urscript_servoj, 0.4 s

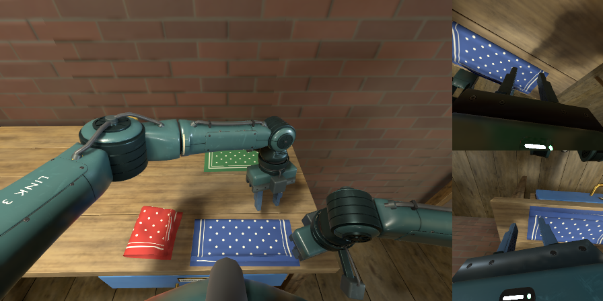R joints 56 57 -82 139 53 -88 64, 306 -184 886, 16 0 -99, -29 95 -5, 43. L joints 81 -7 -98 65 94 -82 -91, 423 -109 894, -16 -1 -99, 29 -95 -4, 43. Torso joints 427. Base. Head 0 42. Camera 113 0 1362, 74 0 -67, 0 -100 0
servoj([0.9854, 0.9903, -1.4383, 2.4211, 0.9315, -1.5439, 1.1092]) # right
rq_move(156) # right
servoj([1.4180, -0.1264, -1.7097, 1.1305, 1.6407, -1.4358, -1.5883]) # left
rq_move(156) # left
set_torso([0.427])
set_base([0.000, 0.000, 0.0000])
set_head([0.0014, 0.7331])

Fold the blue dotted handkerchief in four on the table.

servoj([0.9146, 0.9182, -1.4326, 2.4072, 0.8363, -1.5848, 1.3835]) # right
servoj([1.3550, -0.2971, -1.7033, 0.9035, 1.6300, -1.4468, -1.8776]) # left
set_head([0.0014, 0.7358])
